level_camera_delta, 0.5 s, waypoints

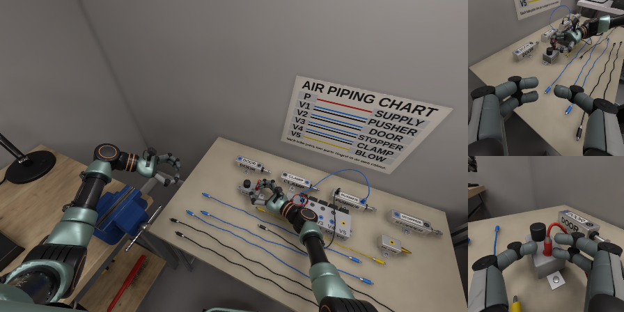R 91 714 459, -66 20 73, 74 -1 67, 21, tips 0 -21 130, 12 19 131, -12 16 129. L -198 598 448, 85 50 15, 17 0 -99, 21, tips 0 20 130, 12 -18 131, -12 -18 130. Base. Camera 770, 0 75 66, 100 0 0

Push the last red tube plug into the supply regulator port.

R529461471499500500503t500500500i500499500m500508502 L501501501500500500501t500500500i500500500m500500501 B500500500
